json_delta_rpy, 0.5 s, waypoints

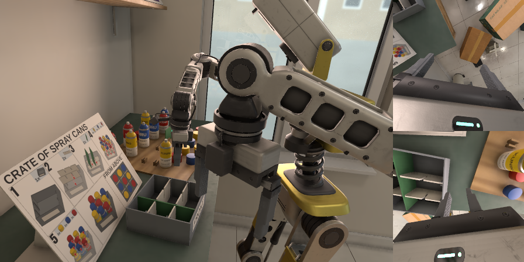R 425 -85 127, 6 1 -100, -2 -100 -1, 36. L 386 395 308, 0 0 -100, -57 82 0, 110. Base. Camera 496 709 566, -15 -91 -38, -99 14 6

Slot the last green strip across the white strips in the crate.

{"right": {"position": {"x": -20.1, "y": -195.5, "z": 11.2}, "rotation": {"roll": -0.5, "pitch": -4.1, "yaw": 32.8}}, "left": {"position": {"x": 0.0, "y": -0.1, "z": 0.2}, "rotation": {"roll": 0.1, "pitch": 0.0, "yaw": 0.0}}}
